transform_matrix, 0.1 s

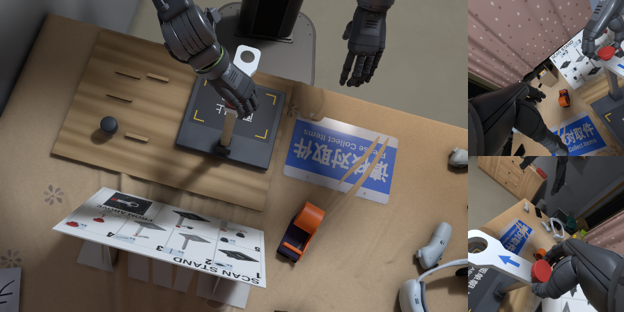R 623 -143 334, 0 -2 -100, 35 94 -2, 40, tips 12 13 105, 18 65 106, 3 66 105, -11 66 102, -23 67 92. L 543 61 398, 0 0 -100, -100 0 0, 81, tips 13 10 103, 18 -89 104, 3 -90 105, -11 -90 102, -24 -88 86. Base. Camera 1013 -186 1164, -31 6 -95, -8 99 9
right matrix: -0.936 0.353 -0.005 0.623 0.353 0.935 -0.022 -0.143 -0.003 -0.022 -1.000 0.334; gripper: 0.040; thumb: 0.012 0.013 0.105; index: 0.018 0.065 0.106; middle: 0.003 0.066 0.105; ring: -0.011 0.066 0.102; little: -0.023 0.067 0.092
left matrix: 0.001 -1.000 -0.002 0.543 -1.000 -0.001 0.001 0.061 -0.001 0.002 -1.000 0.398; gripper: 0.081; thumb: 0.013 0.010 0.103; index: 0.018 -0.089 0.104; middle: 0.003 -0.090 0.105; ring: -0.011 -0.090 0.102; little: -0.024 -0.088 0.086
base: 0.000 0.000 0.000

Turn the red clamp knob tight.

right matrix: -0.995 -0.102 -0.002 0.621 -0.102 0.995 -0.005 -0.141 0.002 -0.005 -1.000 0.334; thumb: 0.013 0.013 0.105; ring: -0.011 0.066 0.103; little: -0.023 0.068 0.091
left matrix: 0.001 -1.000 -0.003 0.543 -1.000 -0.001 0.001 0.062 -0.001 0.003 -1.000 0.398
